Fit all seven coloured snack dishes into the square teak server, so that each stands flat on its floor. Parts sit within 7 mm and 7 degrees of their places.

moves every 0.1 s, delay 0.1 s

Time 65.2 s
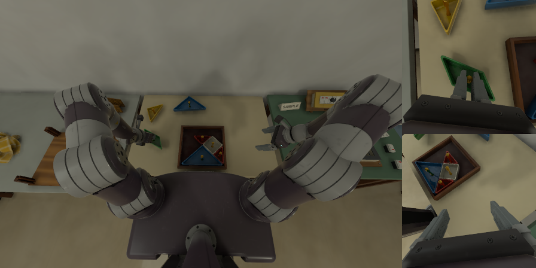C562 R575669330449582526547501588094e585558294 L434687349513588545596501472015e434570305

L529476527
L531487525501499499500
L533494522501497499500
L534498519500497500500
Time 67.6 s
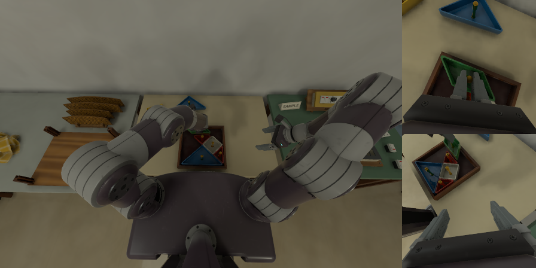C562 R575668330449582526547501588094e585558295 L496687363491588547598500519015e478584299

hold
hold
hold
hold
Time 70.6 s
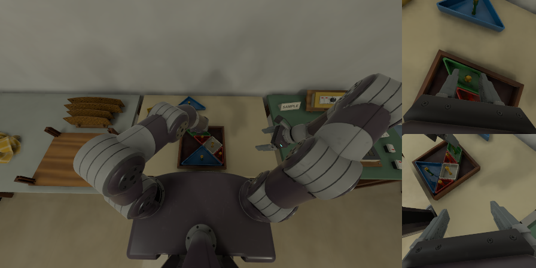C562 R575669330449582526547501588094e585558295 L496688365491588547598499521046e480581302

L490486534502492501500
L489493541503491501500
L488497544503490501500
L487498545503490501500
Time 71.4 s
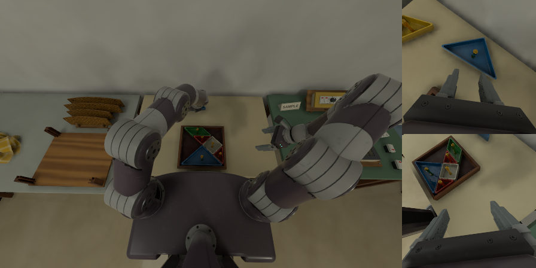C562 R575669330449582526547501588094e585558294 L487682400475584548588499547046e481593324

L491509534504492501500
L494509521503495500500
L496507509502498500500
L498504503
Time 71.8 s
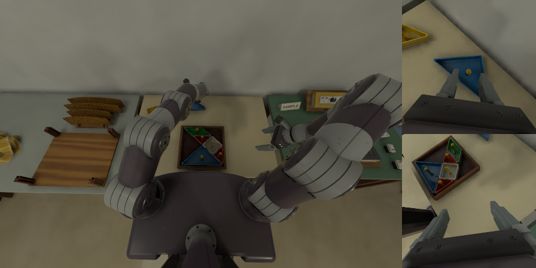C562 R575669330449582526547501588094e585558294 L484686412469582548583499556046e481602329

L499502501
hold
hold
hold
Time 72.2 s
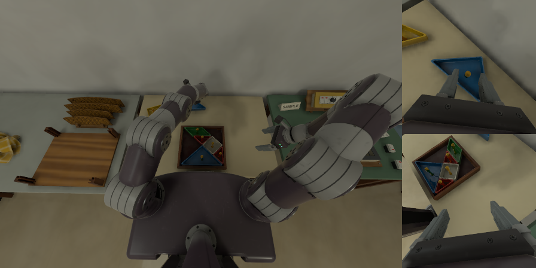C562 R575669330449582526547501588094e585558294 L484687414469582548583499556046e481605330

hold
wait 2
L496508502
L494516505
L494519506
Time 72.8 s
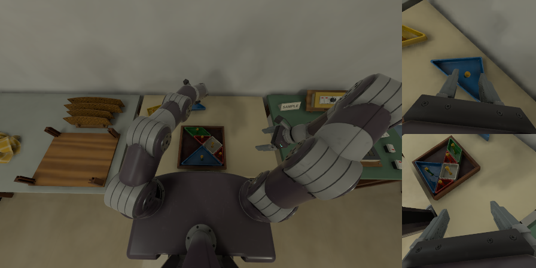C562 R575669330449582526547501588094e585558294 L483689414469582549583498556046e481606331

L495518504
L496513502
L498507500
L499503499
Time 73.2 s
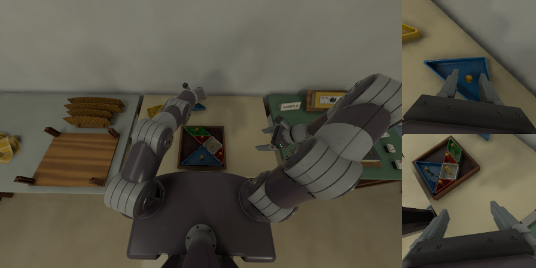C562 R575669330449582526547501588094e585558294 L482697416469582548583499556046e480614332

L499500499
hold
L499499499500500500460
L499499499500500500460
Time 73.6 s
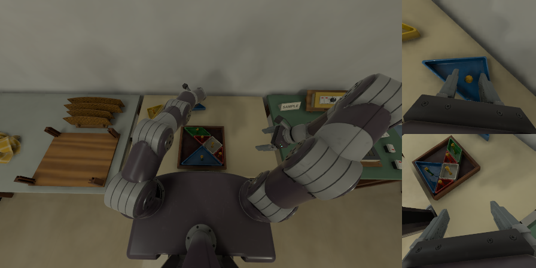C562 R575669330449582526547501588094e585558294 L482698417469582549583498556046e480615332

L499499499500500500461
hold
hold
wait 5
L499491498
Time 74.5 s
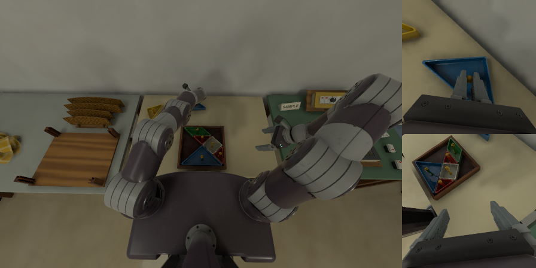C562 R575669330449582526547501588094e585558294 L481698417469582548583499556015e480615332

L499481498
L500470498501503500500
L501463496500507500500
L503461495500511500500
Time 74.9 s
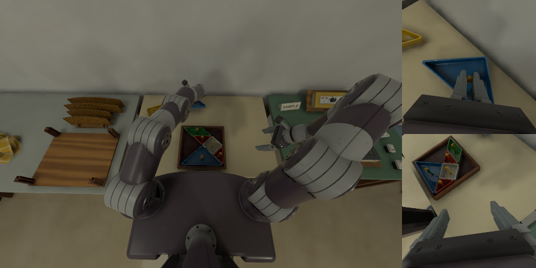C562 R575669330449582526547501588094e585558294 L482689416471581550585498553015e480608331

L504465493500515500500
L504475490500516500500
L503486488500516500500
L503494486500517500500
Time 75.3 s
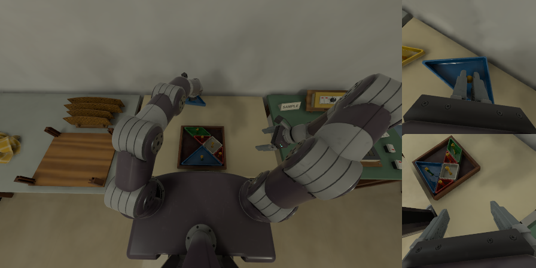C562 R575669330449582526547501588094e585558294 L484676413482581556594499533015e477591327

L503497484500517500500
L503498483500516500500
L503498481500516500500
L503499478500516500500
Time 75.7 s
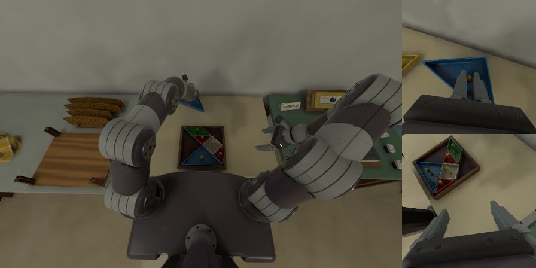C562 R575669330449582526547501588094e585558294 L486675405498581559600499505015e472583321

L503499476500517500500
L502499475500517500500
L501499473499516500500
L501499471499516500500
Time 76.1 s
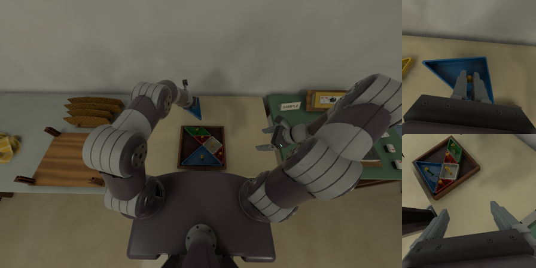C562 R575669330449582526547501588094e585558294 L487675394513581557598500479015e468579315

L501499470500517500500
L501499468500517500500
L500499467500517500500
Re500500499 L499500465500517500500e491490488
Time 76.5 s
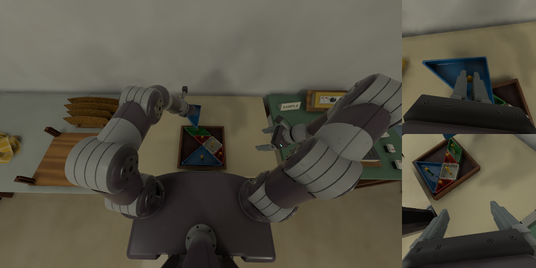C562 R575669330449582526547501588094e585558295 L488675381526581553589500455015e464575307

L499499463500517500500e491491487
Re499500499 L499499461500517500500e491491487
L498499459499518500500e491492486
Re500500499 L497499458499518500500e491492487
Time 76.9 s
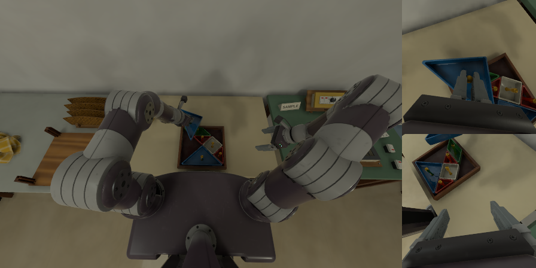C562 R575669330449582526547501588094e585559294 L487675364539581544574501433015e460572300

L497500456500518499500
L496504456500517499500
L495510458500516500500
L496517469500512500500
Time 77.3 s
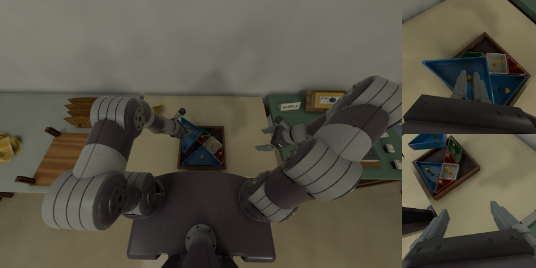C562 R575669330449582526547501588094e585559295 L486677348548581534557501418015e457570295

L497521481499507500500
L498518491
L499512497500501500500
L499506499
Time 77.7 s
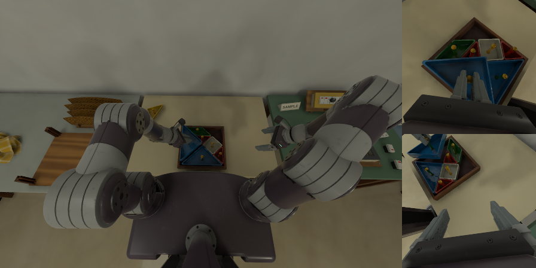C562 R575669330449582526547501588094e584559294 L486686341551581529549500413015e455575296

L499503499
L499501499
hold
hold
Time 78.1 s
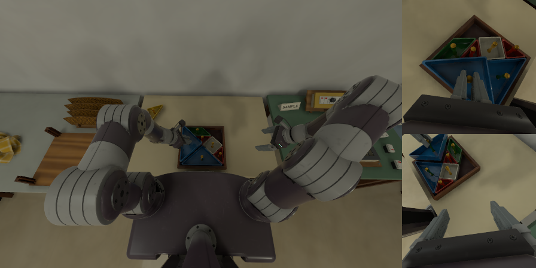C562 R575669330449582526547501588094e584559294 L485687341551581529548500413015e455578296

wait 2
L499500499500500501500
L499502499e501501504
L499504500500500501500e501502506
L499505500e501504505
L499504499e500504504
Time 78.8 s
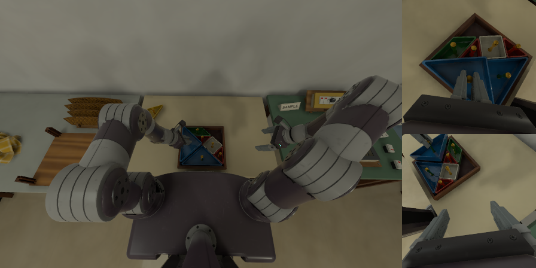C562 R575670330449582526547501588094e585559295 L485689341550582529548501413015e455578298

L499504498e500503504
L499504499e500504504
L499505499e500503505
L499504499e500503504
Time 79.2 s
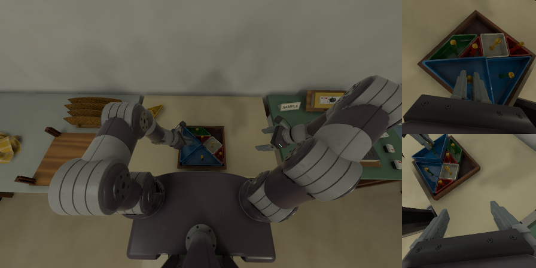C562 R575669330449582526547501588094e584559294 L485691341550582529548501413015e455580300

L499504499
L500504499
L500504499
L499505499
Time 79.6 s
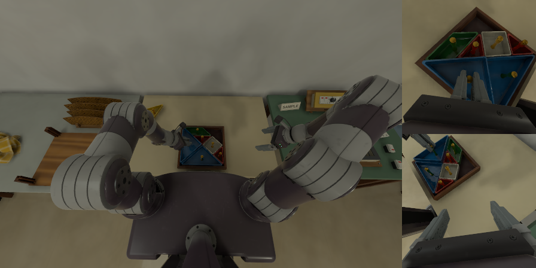C562 R575669330449582526547501588094e584559294 L485693341550582529548501413015e456581301

L499505498
L499504499e500503505
L499503499e500502506
L499502499500500500531e500502504
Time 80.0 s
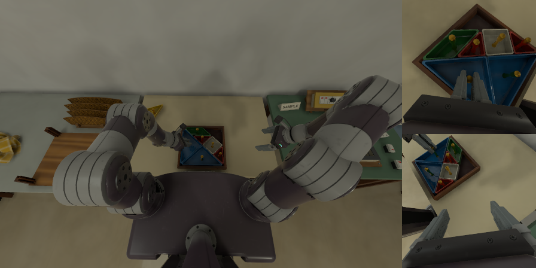C562 R575669330449582526547501588094e584559294 L485696341550582529548501413015e456584302

Le501501501
hold
L500499499
hold
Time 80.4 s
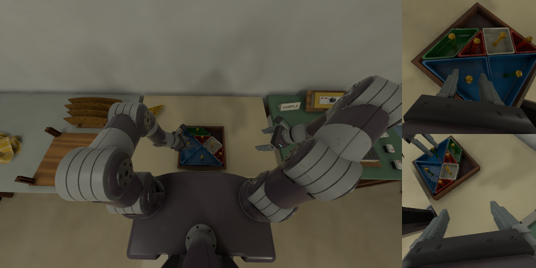C562 R575669330449582526547501588094e584559295 L485697341550582529548501413046e455584303

hold
Re500500499 L499491499e500491503
L499482500
L496475503500498500500
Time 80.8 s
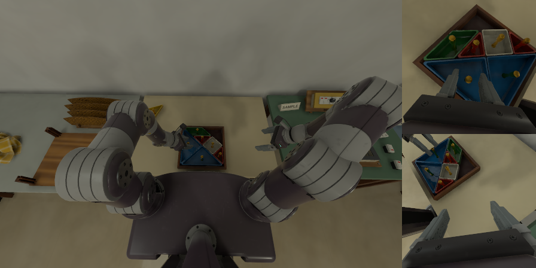C562 R575670330449582526547501588094e584560294 L485694341550582529548501413046e455581303

L492472507500495500500
L483477516500491500500
L474485526500486500500
L468493531500483500500
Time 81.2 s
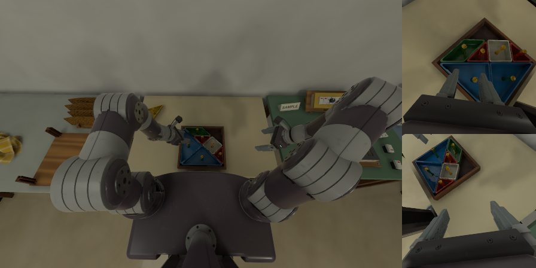C562 R575670331449582526547501588094e584560295 L478684348545582535560501420046e453573302

L466498533500482500500
L465500534500482500500
L464500534500481500500
L465499534500481500500
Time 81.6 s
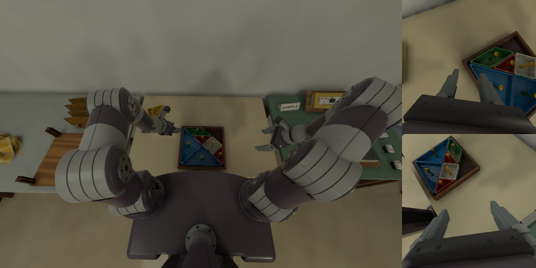C562 R575670330449582526547501588094e584560294 L465684361536582545577500436046e449574305

L465499533501481500500
L464500533501481501500
L464499533500481501500
Re500500499 L464499533500481501500e491506517
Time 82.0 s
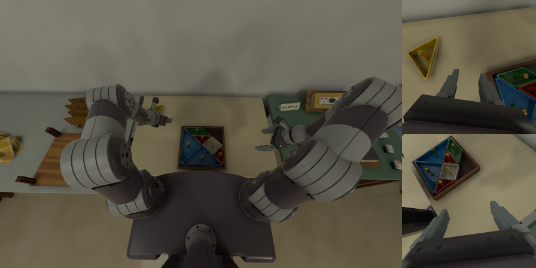C562 R575670330449582526547501588094e584560294 L448684378521582554593500464046e443577312

L464500533501481500500
L464500532501481500500
L464501531500481501500
L467505529500482501500
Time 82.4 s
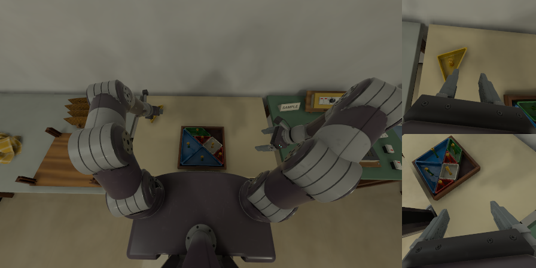C562 R575670330449582526547501588094e584560294 L432684392506582557600499491046e439581320

L473510525501485501500
L483510516501491501500
L492507506500496500500
L496504502500498500500
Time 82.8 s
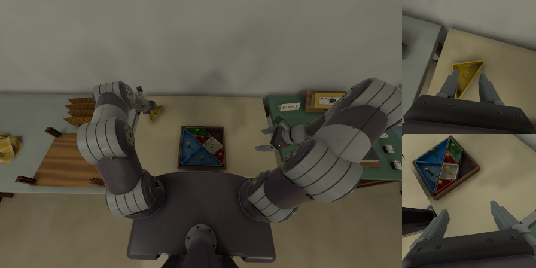C562 R575670330449582526547501588094e585560294 L424688399497582558600499505046e438587324

L498502500
L499500500
hold
L500500499
hold
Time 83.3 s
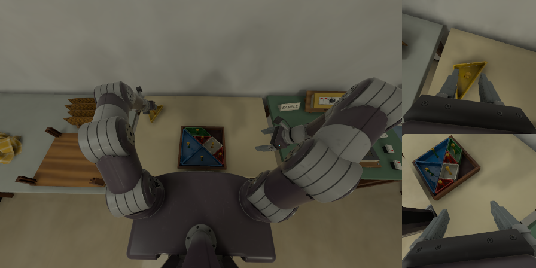C562 R575670330449582526547501588094e584560294 L424689400497582558600499507046e437588325

Re496502496 L500500500
L500507503
L500515505501500500500
L499518506
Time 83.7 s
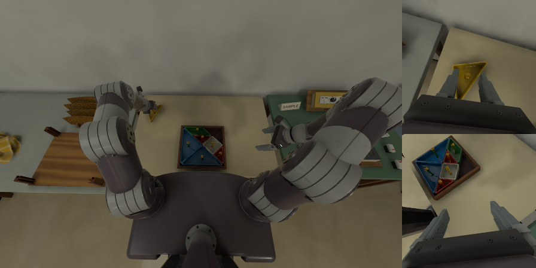C562 R575669330449582526547501588094e583559293 L424691402497581558600500507046e437591326

L499518504
L500512502
L500507500
hold
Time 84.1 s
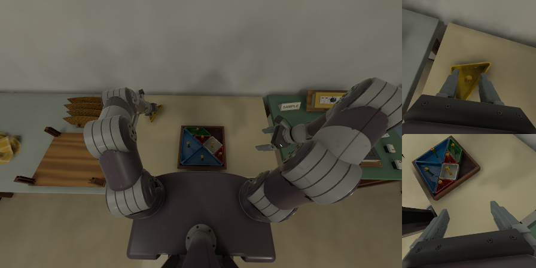C562 R575669330449582526547501588094e584559293 L423697403497581558600499507046e437597327

L500500499
hold
L500500499500499501460
L500499499500499501460
L500499499500500500460
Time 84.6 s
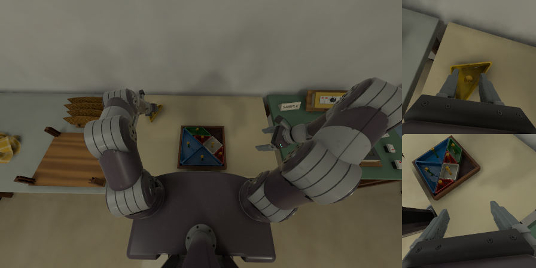C562 R575669330449582526547501588094e584559293 L423698403495581558600500507033e438598327

L500499499500500500483
hold
hold
hold
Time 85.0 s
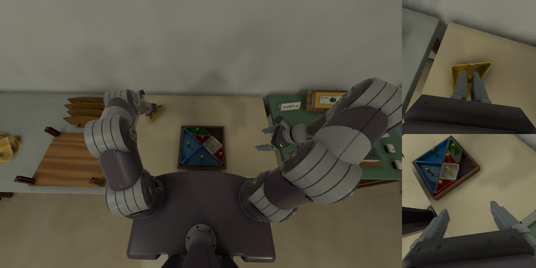C562 R575669330449582526547501588094e583559293 L423698403495581558600500508015e438598327

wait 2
L500491499
L501482499501501500500
L508471497501505500500
L516464493500509500500
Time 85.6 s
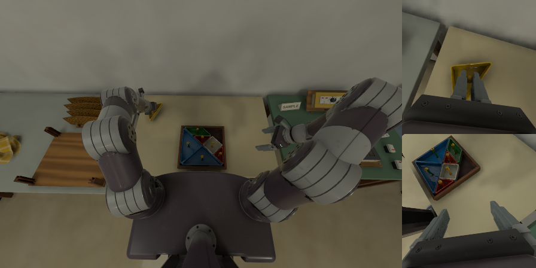C562 R575669330449582526547501588094e584559293 L425691403497581559600500504015e438591326

L525462490499513500500
L532466487500516499500
L534476485500518499500
L535486485500519500500
